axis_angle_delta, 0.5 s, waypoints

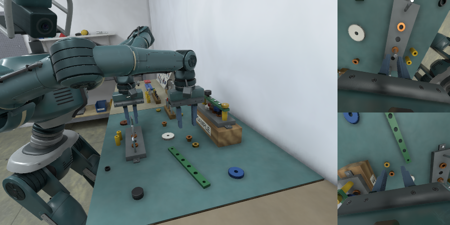R 538 -18 108, 0 0 -100, -93 -38 0, 39. L 314 43 89, 0 0 -100, -93 -38 0, 20. Base. Camera 595 -593 384, -19 91 -37, 98 17 -8

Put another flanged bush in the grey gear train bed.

right position: -0.1 5.8 -5.8; rotation: -0.14 -0.89 0.43 0.1
left position: 2.2 10.0 3.2; gripper: 2.6
base: 0.0 0.0 0.0
